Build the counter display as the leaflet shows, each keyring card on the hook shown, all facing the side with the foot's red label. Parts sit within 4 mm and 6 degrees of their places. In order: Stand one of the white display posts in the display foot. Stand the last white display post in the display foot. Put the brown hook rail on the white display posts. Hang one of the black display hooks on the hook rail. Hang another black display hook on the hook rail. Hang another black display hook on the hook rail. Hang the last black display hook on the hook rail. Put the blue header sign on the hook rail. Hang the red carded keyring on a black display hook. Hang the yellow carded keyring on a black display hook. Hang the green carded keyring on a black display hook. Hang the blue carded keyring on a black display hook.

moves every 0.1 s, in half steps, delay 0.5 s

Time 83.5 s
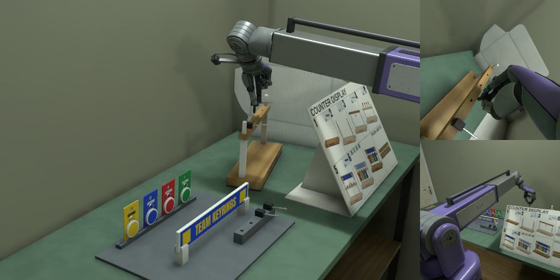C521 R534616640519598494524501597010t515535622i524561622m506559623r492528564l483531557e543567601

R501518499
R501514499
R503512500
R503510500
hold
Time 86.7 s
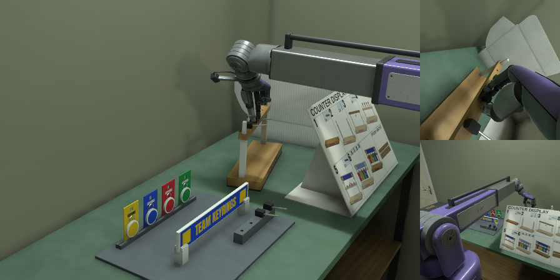C521 R534627640518598495524500597021t515529622i524565622m506566623r492529571l483530563e543577601

R503458497
R502440487
R502432470501502501500
R503440439501506501500
R503456408500510500500
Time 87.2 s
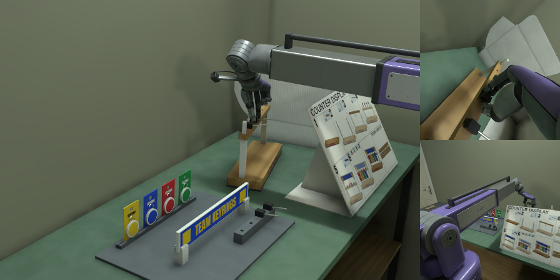C521 R534626640518598495524500597023t515529622i524567623m506567623r492531578l482532570e543576601

R502476390500514500500
R502496387500514500500
R502512387497512500500
R502524387497512500500
R502532390499514499500
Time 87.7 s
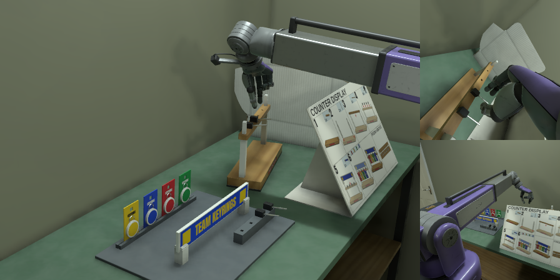C521 R534613631517598495527500596024t515528622i523568623m506567623r492531578l482532570e543566595

R502538390500514500500
R501540391499512501500
R501544394497512500500
R502550395499512499500
R502552398499512499500
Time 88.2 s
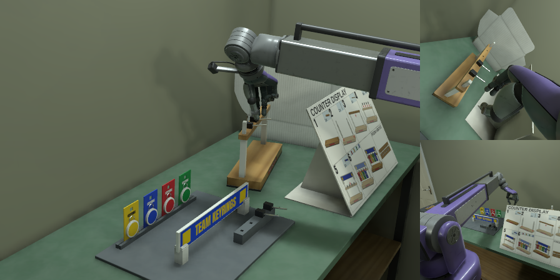C521 R534614603516598494537500593024t515528622i523567623m506567623r492531578l482532570e542565571

R502560401499512501500
R502564410499510501500
R501574426497508500500
R501578446499506499500
R502564473
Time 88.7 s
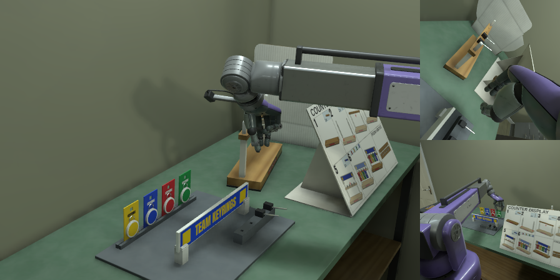C521 R533626575515599492547499588024t515528622i523567623m506567623r492531578l482532570e541575549

R502546490499502501500
R503522500
hold
hold
hold
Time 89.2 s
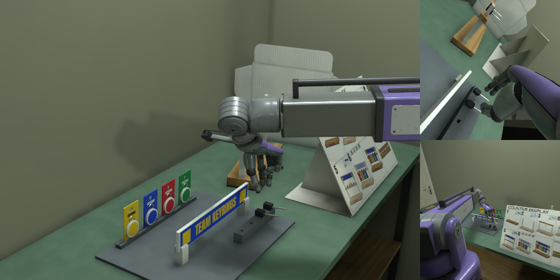C521 R533644556515599491554499584024t515528622i523567623m506567623r492531578l482532570e539590533

hold
R501514501500502500500
R501530501
R501538501500502500500
R501536501
R503532500
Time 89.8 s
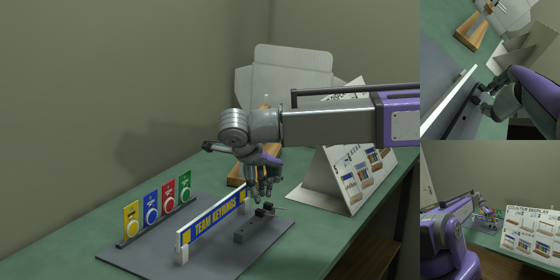C521 R533648556514599491554500584024t515528622i523567623m506567623r492531578l482532570e539595532

R503524500
hold
R501502501
hold
hold
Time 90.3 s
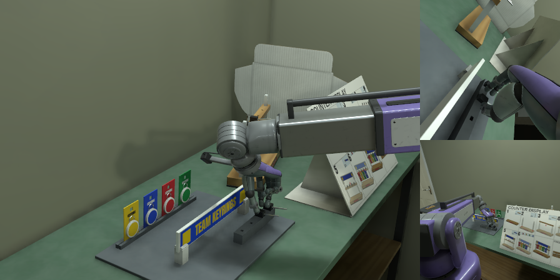C521 R533656556514598490555500583024t515528622i523567623m506567623r492531578l482532570e538601532

Rt500502500i501495499m500498500
Rt500505500i501492499m500495500
Rt500505500i500493499
Rt500505500m500495500
Rt500504500i500497499m500495500
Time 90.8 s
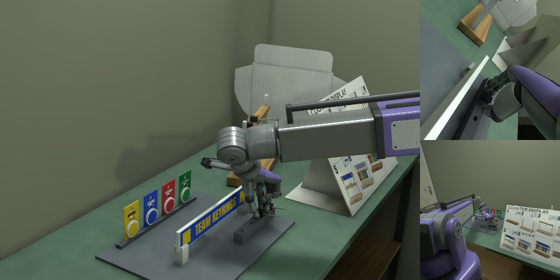C521 R533659556514599491555500583024t515528622i523567623m506567623r492531578l482532570e538604532

Rt500502500i500495499m500495500
Rt500502499i500499500m500499500
Rt501507497i499498499m500498498r500499498l501500499
Rt501510496i499497499m500497498r500499496l501499496
Ri499496499l502499496
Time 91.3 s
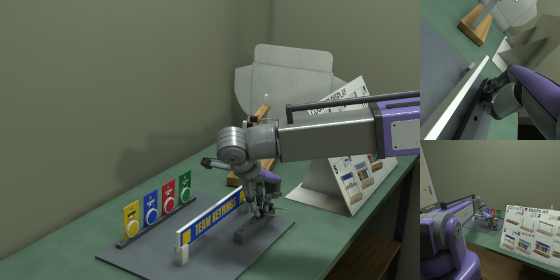C521 R533659556514599490555500583012t515533622i524560622m506561623r492531578l482532570e538604532

Rt501508497m499496498r500499496l502499496
Rt501507498i499495499r500499496l502500496
Rr500499496l501499496
Rr500499496l501499496
R503488500r500499496l500499496
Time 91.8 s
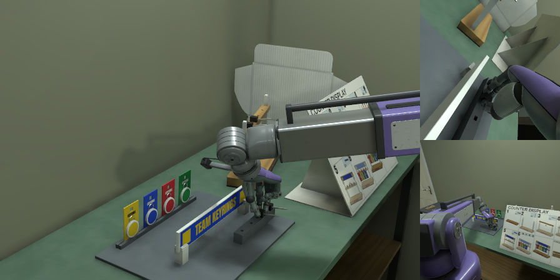C521 R533659556514599490555500583010t515535621i524560622m507561623r492531575l482532567e538604532

R503470500r500499496
R503456500r500499496l500500498
R501454501r500499496l500501498
R501466501
hold
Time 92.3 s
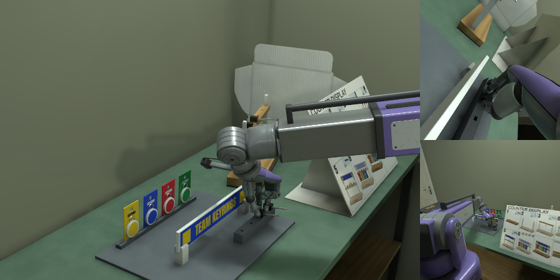C521 R533659556514599490555500583010t515534622i524559622m506560622r492529571l484530561e538604532

Rt500508497r500501498
hold
hold
R503480503r499501498
R503460511
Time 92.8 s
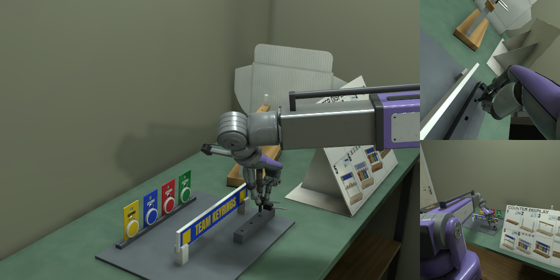C521 R533650556514599490555500583010t515534622i524559622m506560622r492528566l483531557e539596532

R504440533500498500500
R505430554500496500500
R507430577499494501500
R507436588500492503500
R507442596501492501500
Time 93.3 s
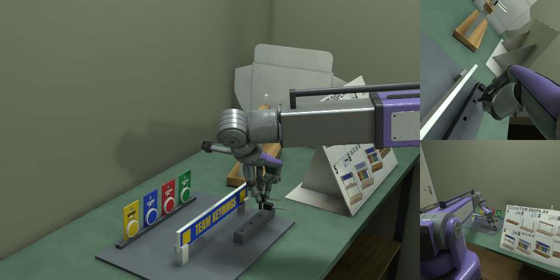C521 R533647556514599490555500583010t514534621i524559622m506560622r492529565l483531557e539595532

R508446598501492501500
R507450599501492501500
R508452601501492501500
R508452601501492501500
R508452601501492501500
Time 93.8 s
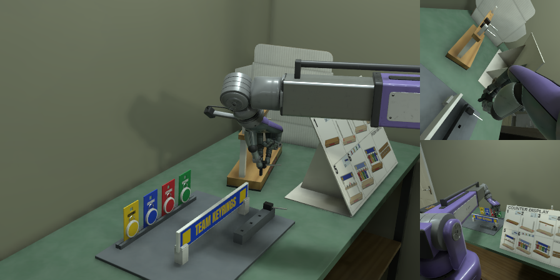C521 R534630575514599491550501586010t514534621i524559622m506560622r492529564l483531557e541579548

R507452599501492501500
R507454602500492503500
R508456603501492504500
R508462603503492503500
R508468603501492501500
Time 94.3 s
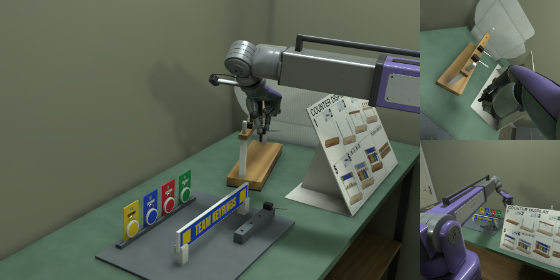C521 R535619598514599491545502589010t514534621i524559622m506560622r492529564l483531557e543571565

R507478605501492501500
R508494606501492501500
R509510605501492501500
R508532595500492503500
R506546575501494504500
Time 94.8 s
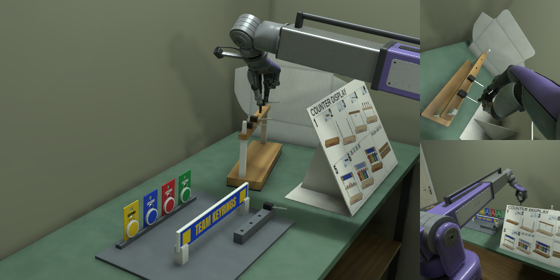C521 R537608625513599492539503592010t514534621i524559622m506560622r492529564l483531557e545561587

R503548541
R503538514501498501500
R501522501
hold
hold
